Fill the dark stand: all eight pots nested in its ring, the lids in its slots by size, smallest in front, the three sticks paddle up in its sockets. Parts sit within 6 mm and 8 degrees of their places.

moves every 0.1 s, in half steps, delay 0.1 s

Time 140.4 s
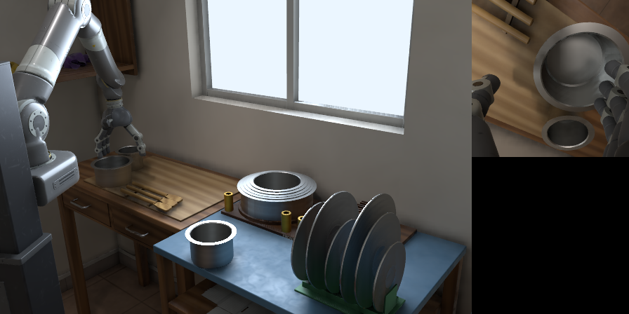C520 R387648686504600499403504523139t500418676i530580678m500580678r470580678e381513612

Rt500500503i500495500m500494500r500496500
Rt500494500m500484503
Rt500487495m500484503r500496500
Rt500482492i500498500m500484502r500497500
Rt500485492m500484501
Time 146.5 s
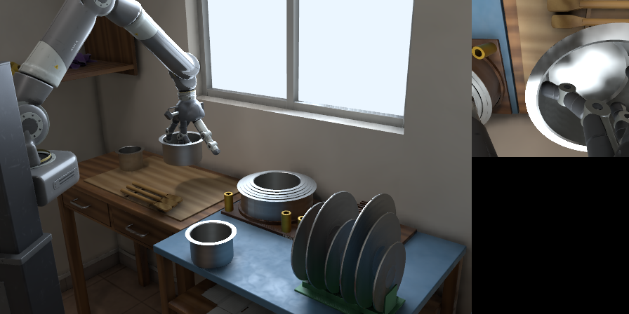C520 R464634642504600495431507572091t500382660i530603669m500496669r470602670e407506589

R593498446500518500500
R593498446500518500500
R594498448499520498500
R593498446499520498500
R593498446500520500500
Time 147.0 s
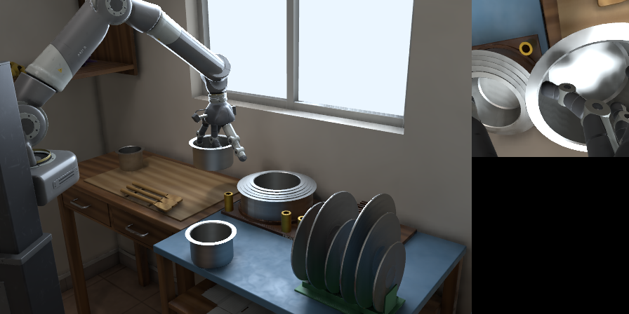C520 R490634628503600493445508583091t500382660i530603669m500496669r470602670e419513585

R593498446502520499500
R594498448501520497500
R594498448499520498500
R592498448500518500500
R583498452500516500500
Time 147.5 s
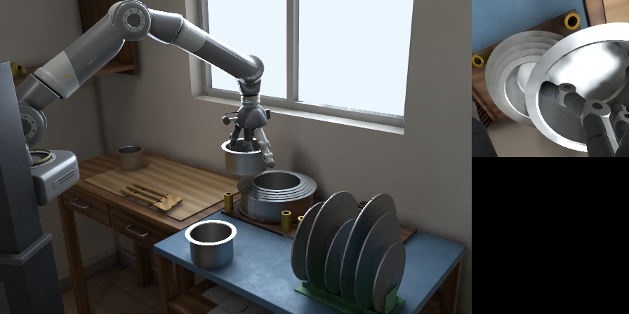C520 R516634613502600492462508592091t500382660i530603669m500496669r470602670e433527582

R572498458501516497500
R553502471501514497500
R537506478499510498500
R525514487
R516518492
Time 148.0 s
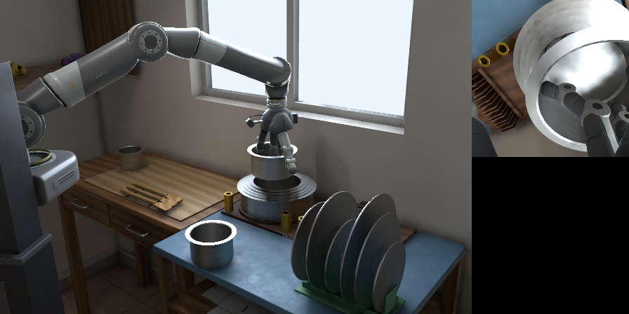C520 R532636604502600491474509596091t500382660i530603669m500496669r470602670e442538579

R507512495502500499500
hold
hold
hold
R498512501
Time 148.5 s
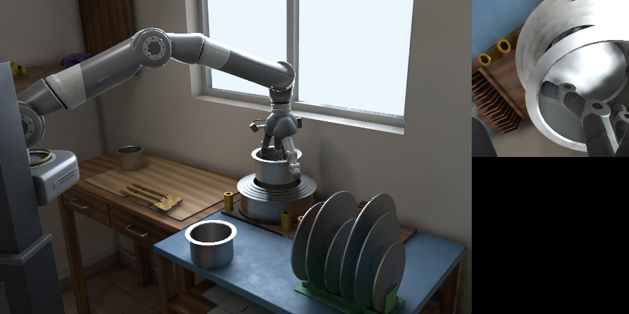C520 R533638603502600491474509596091t500382660i530603669m500496669r470602670e442540579

R498530501
R498554501
R500568500
R499572498
R500562500
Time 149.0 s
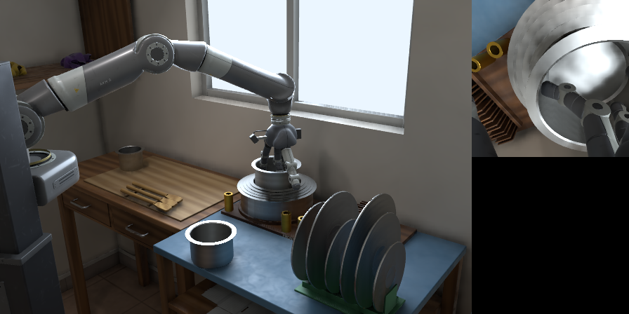C520 R533651603502600491474509596091t500382660i530603669m500496669r470602670e445547580

R500542500
R498526501
hold
R497502499
hold
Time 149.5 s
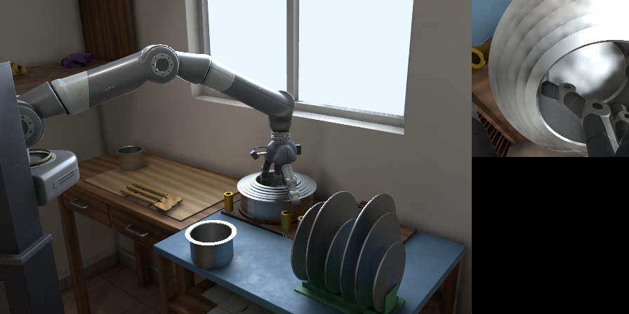C520 R533660603502600491474509596091t500382660i530603669m500496669r470602670e446551580

hold
Ri500495504m500508505r500495504
Ri500487507m500514507r500484507
R500498500i500488506m500514507r500485506
R500502500500500500500m500513505
Rt500501500m500510502r500497501
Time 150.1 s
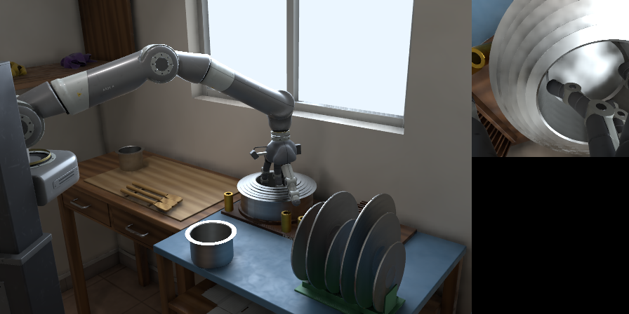C520 R533660603502600492474509596104t500382660i530593675m500509676r470588676e446550580

Rm500509500
Rt500502501m500509500
Rt500503502m500510501
Rm500511501
Rm500511501
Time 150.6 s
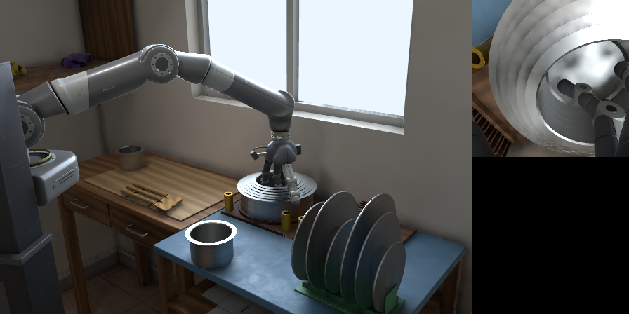C520 R533660603502600491474509596115t500385661i530591675m500523677r470587676e446551580

Rm500511501
Rm500508500
R500498500
R500486500
R500468500
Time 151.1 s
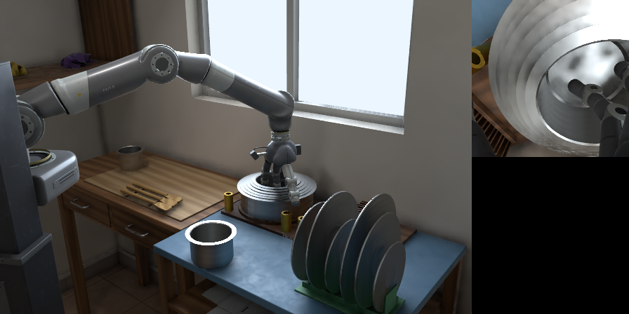C520 R533660603502600491474509596126t500386662i530591675m500536678r470587676e446550580

R499440498
R497420497
R484420480498504501500
R466438459498506501500
R450466437498510501500
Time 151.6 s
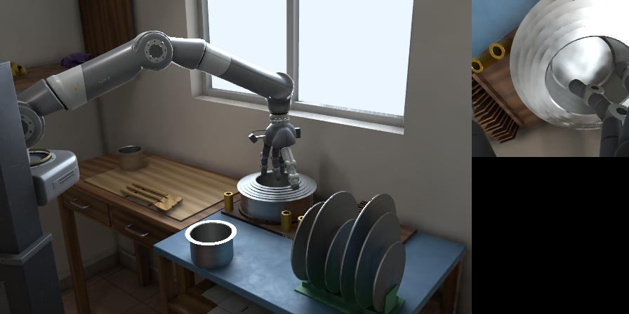C520 R531643600502600491476509597127t500386662i530591675m500536678r470587676e441535577

R440488421496512501500
R436500415496514501500
R434500415498514501500
R432500416498512501500
R433498413496512501500
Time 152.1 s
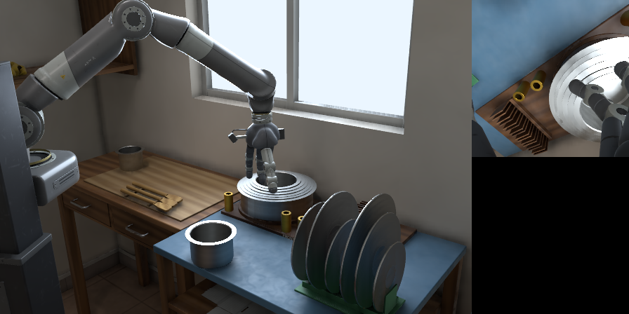C520 R514640578502599489487511599127t500386662i530591675m500536678r470587676e431516569

R436500415496514501500
R436500415496514501500
R434500415496514501500
R434498415496514501500
R434500415496512501500
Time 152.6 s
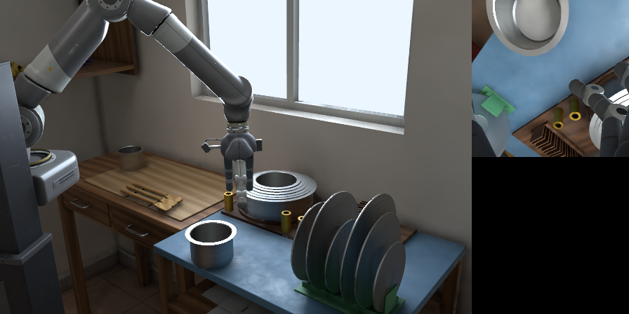C520 R494640552500599486501514599127t500386662i530591675m500536678r470587676e421504561

R435500417496514501500
R440502421496516501500
R445506428496514499500
R456526441498510501500
R468542458
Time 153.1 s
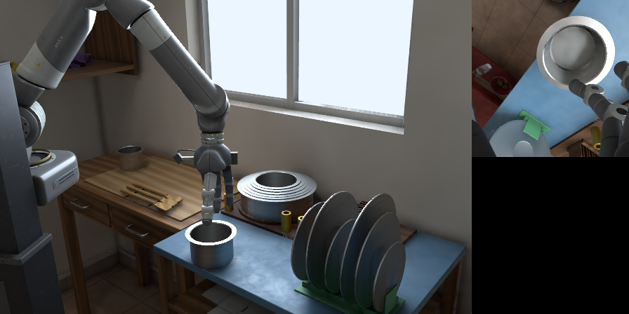C520 R479641533499599484512516598127t500386662i530591675m500536678r470587676e416499554

R483544476
R493534492498500501500
R497518499
hold
hold
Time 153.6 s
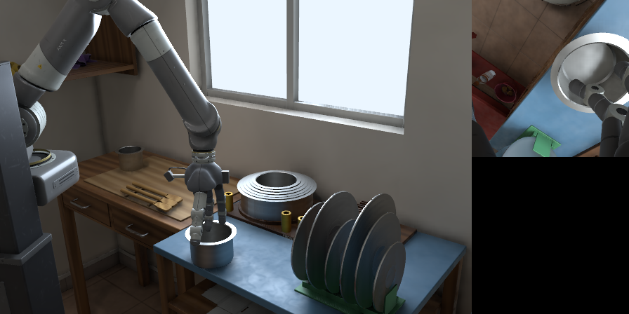C520 R476650528498599483513517598127t500386662i530591675m500536678r470587676e420502553

hold
R501512502
R501530502
R500550500
R500560500
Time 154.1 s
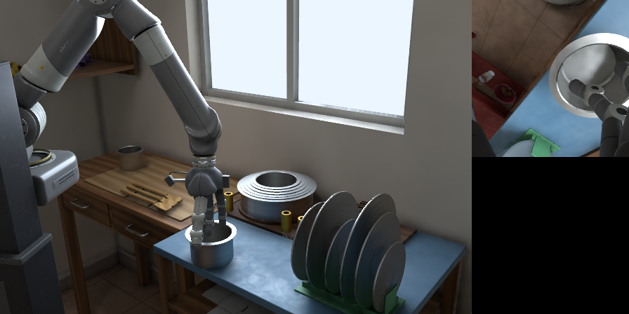C520 R476656529497599483513517598127t500386662i530591675m500536678r470587676e424506554

R500552500
R500536500
R498518501
hold
hold
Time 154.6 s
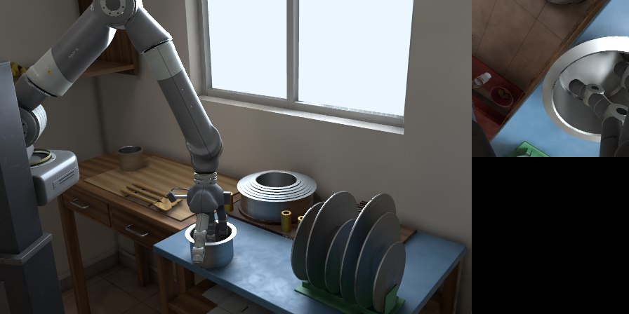C520 R476665529498599483513517598127t500386662i530591675m500536678r470587676e430511554

hold
Ri500501501m500490500r500498502
Ri500510496m500487498r500508498
Ri500515492m500485496r500516493
Ri500515492m500485496r500516493
Ri500515491m500486495r500515492
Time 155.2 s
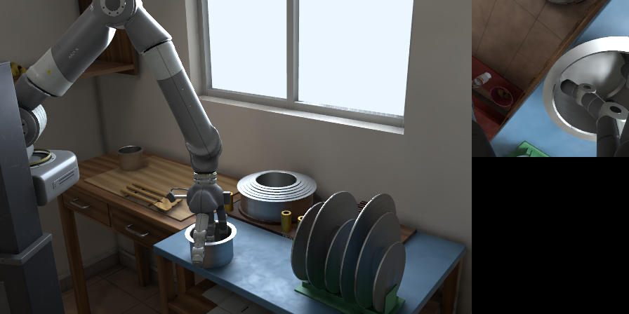C520 R476665529498599483513517598111t500386662i530603670m500520675r470600672e430511554

R500500500i500515491m500486495r500514492
Ri500515490m500486494r500515491
hold
R500500500500500500500i500514490r500515491
Ri500514490r500515490
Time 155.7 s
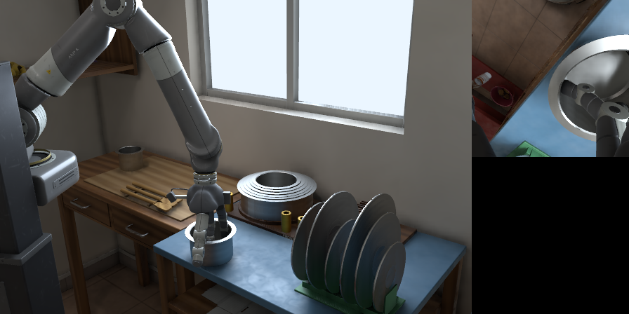C520 R476664529498598483513517598113t500386662i530608668m500523675r470605669e430511555

hold
Rt500500501r500514490
R500498500
R500486500
R500468500
R500438500e459462504
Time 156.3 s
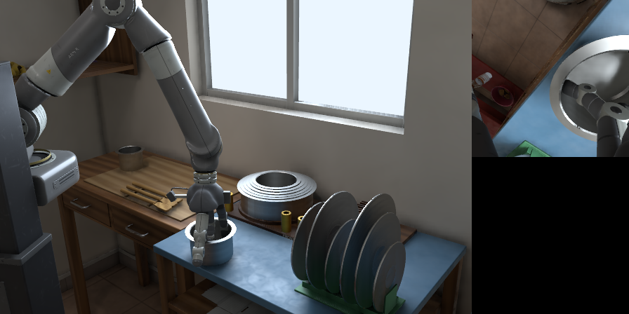C520 R476663529497598483513518598115t500386663i530610666m500525676r470607668e428509555

R501410502e444450503
R505396507e435446497
R511394513500500500500e437454497
R528404532500498500500
R547422554500494500500
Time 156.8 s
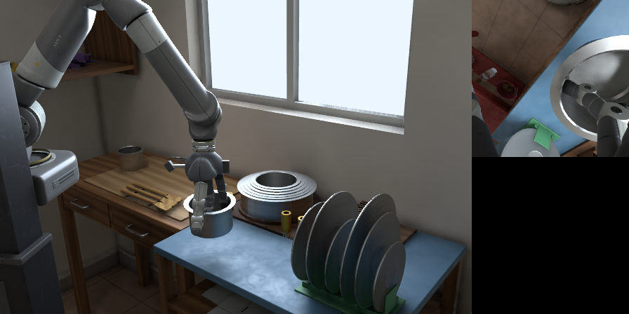C520 R478638531498598483513518598115t500386663i530610666m500525676r470607668e412497555

R561450572498488501500
R569476582498484501500
R571492585498484501500
R571498585500486500500
R571500585500486500500
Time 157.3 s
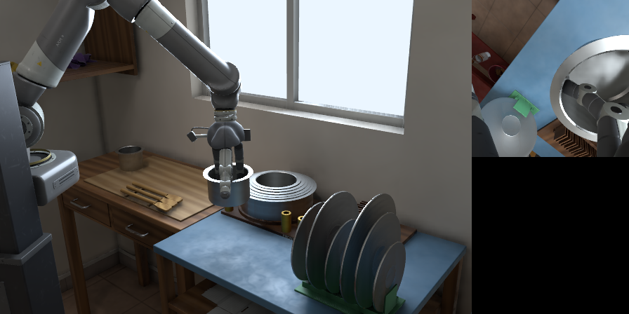C520 R495629551500598480500520598115t500386664i530610666m500525676r470607668e417502564

R571500585499486498500
R571498587499486498500
R571498585499486498500
R570498583501484497500
R570500583502486499500
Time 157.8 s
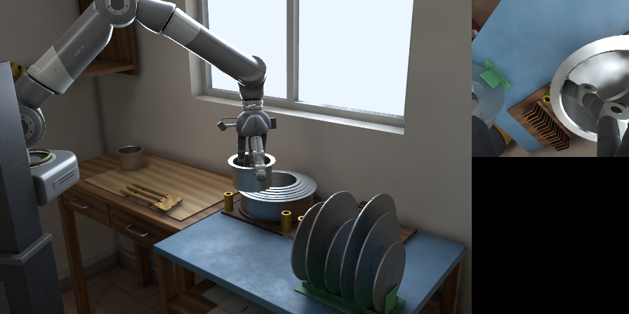C520 R515629575503598479488521597115t500387664i530610666m500525676r470607668e428516574

R569498582500486500500
R567500580499486498500
R553502566501488497500
R541504549501490497500
R527512529
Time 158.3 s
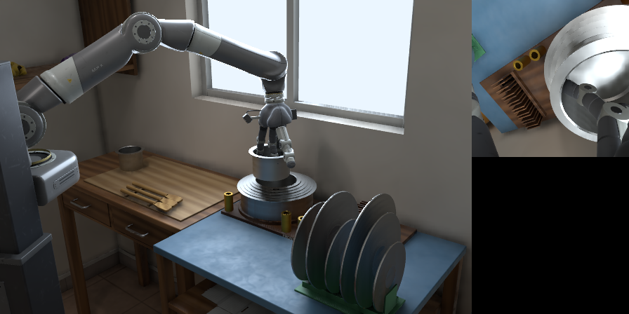C520 R531629595505597478476522594115t500387664i530610666m500525676r470607668e439535582

R515520518
R506514506
hold
hold
hold
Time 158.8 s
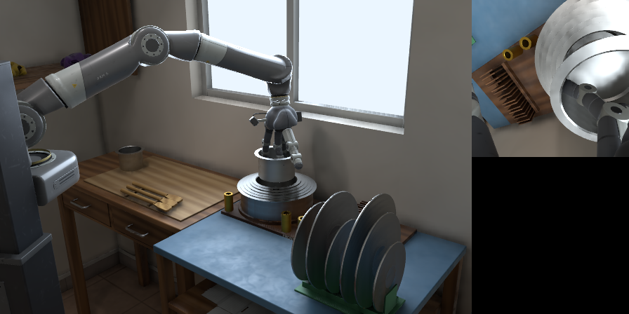C520 R535632599506597478475523594115t500387664i530610666m500525676r470607668e440539583

R501512502503500501500
R500530500
R500554500
R500568500
R500572500
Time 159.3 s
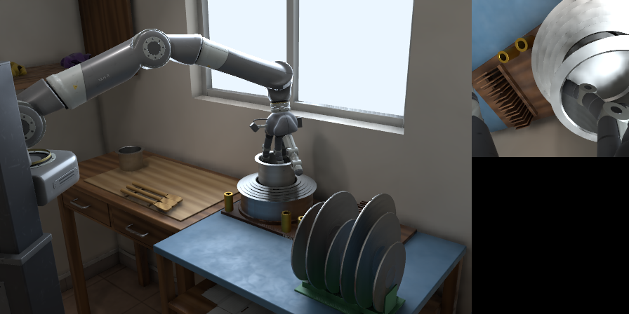C520 R535643599505598479475522594115t500387664i530610666m500525676r470607668e442544583

R500564500
R498546501
R498526501
R500510500
hold
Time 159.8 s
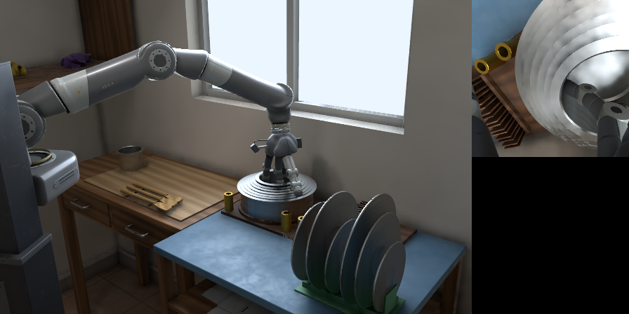C520 R535655599506598479475522594115t500387664i530610666m500525676r470607668e444550584

hold
hold
Rt500497498i500493506m500511501r500494505
Rm500515503
Ri500493505m500515503
Rt500499499m500516502
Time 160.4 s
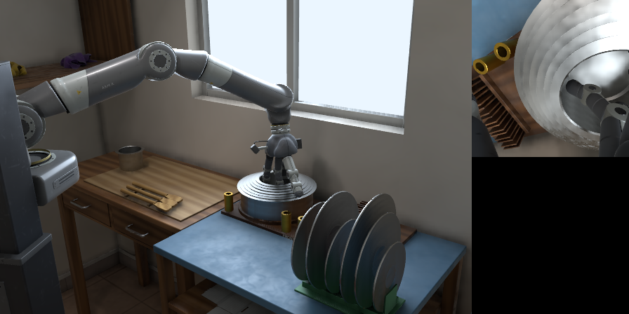C520 R535655599506598479475522594130t500384662i530605671m500537678r470603672e444549583

Rm500514501
Rm500513500
Rt500501500m500513499
Rt500502501
Rt500503501
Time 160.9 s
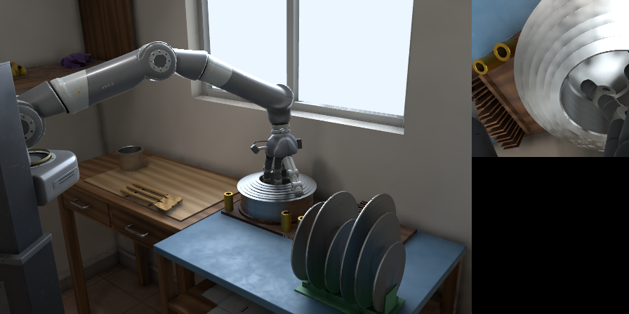C520 R535655599506598479475521594147t500386662i530603672m500557678r470602672e444549583

Rm500502500
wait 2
R500488500
R498470501
R497444503
R492428507
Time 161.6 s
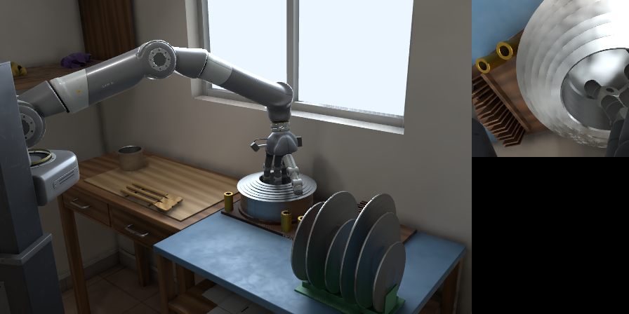C520 R535650599506598479475521594147t500388663i530603672m500559678r470602672e443546583

R481440517500496500500
R468464528500492500500
R450484545499488503500
R438494558499486503500
R428500566500484500500
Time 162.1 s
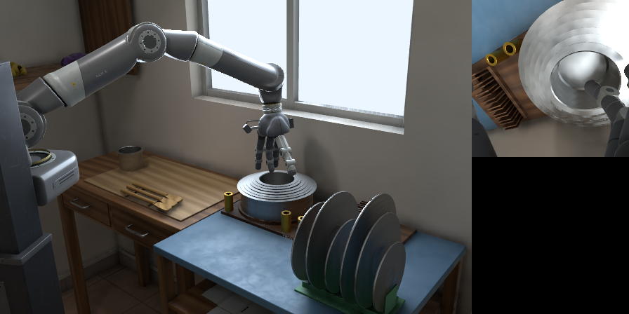C520 R526639607507598480468521592147t500388663i530603672m500559678r470602672e435534587

R423500570500482500500
R422498572501482502500
R422498572501482502500
R422500572501484502500
R422500572501484502500
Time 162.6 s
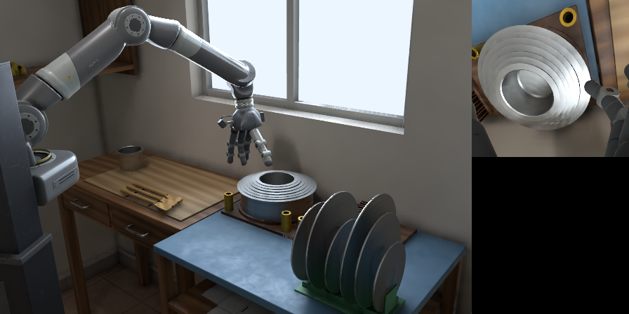C520 R505639626510598482453521586147t500388663i530603672m500559678r470602672e423524594

R422500572501482502500
R421500570501482502500
R422500572501482502500
R422500572501482502500
R422500572500482500500
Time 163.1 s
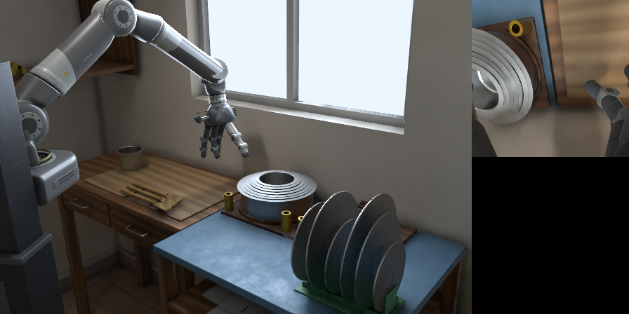C520 R483639646512598484439520576147t500388663i530603672m500559678r470602672e412519601

R422498572502484499500
R422500572503484501500
R422500572501482502500
R422500572501482502500
R422500572501482502500
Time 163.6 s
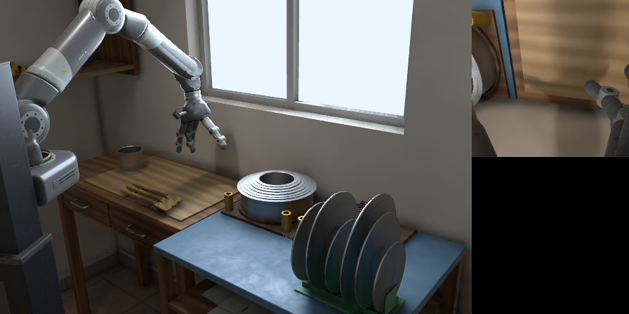C520 R462639666514598487427519565147t500388663i530603672m500559678r470602672e403519608

R424500572500482500500
R424500572500482500500
R422500572503482501500
R422500572503482501500
R423500570501484502500
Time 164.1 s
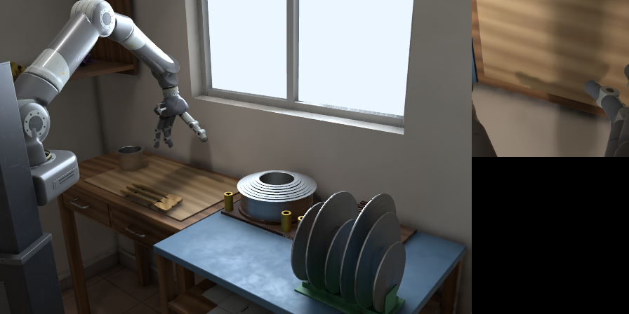C520 R438639688515598490416518551147t500388663i530603672m500559678r470602672e394522616

R422500572501482502500
R422500572500482500500
R424500572502482499500
R423500570503482501500
R428500566503484501500
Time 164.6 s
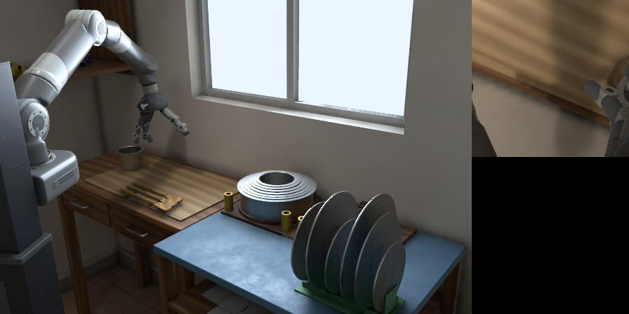C520 R419639706516598493409518537147t500388663i530603672m500559678r470602672e385531625

R443502554502484499500
R458508538500484500500
R465522534501490502500
R468536530
R478540521
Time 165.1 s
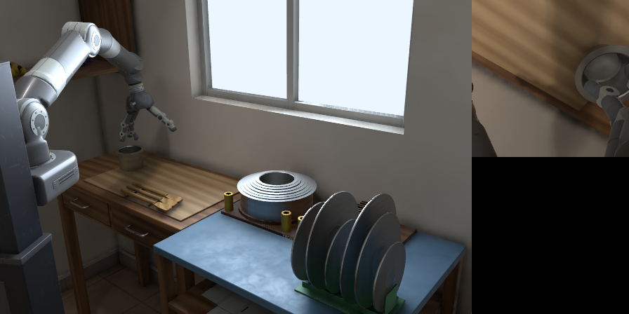C520 R405642719516599495405517526147t500388663i530603672m500559678r470602672e379541631

R491532510
R500516500
R502504499
hold
R500500500
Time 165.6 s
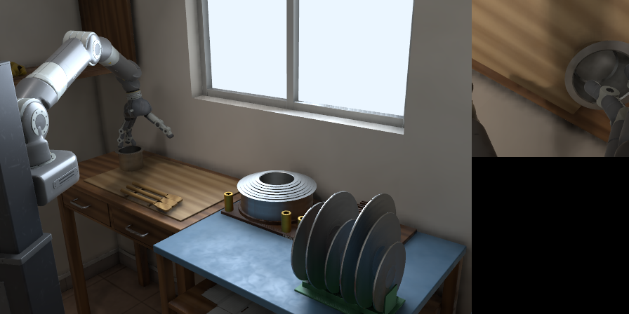C520 R403648721516599495405517526147t500388663i530603672m500559678r470602672e379544633

Ri500493504r500493504
Ri500491504r500491504
Rr500493503
Ri500495502r500496501
Ri500495501r500496501
Ri500495501r500496501
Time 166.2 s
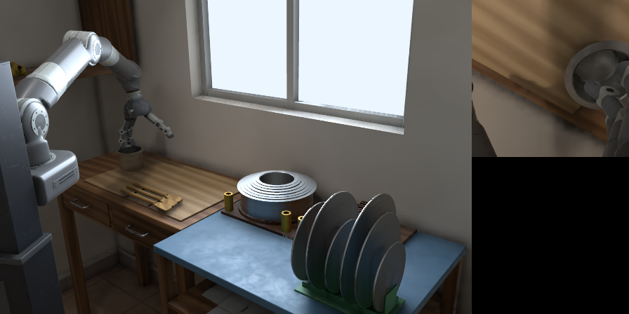C520 R403648721516599496405517526148t500388663i530593676m500559678r470592677e379544632

Ri500495501r500496501
Ri500494501r500496501
Ri500494501r500496500
Ri500494501r500496500
Ri500495500r500496500
Ri500497500r500495500
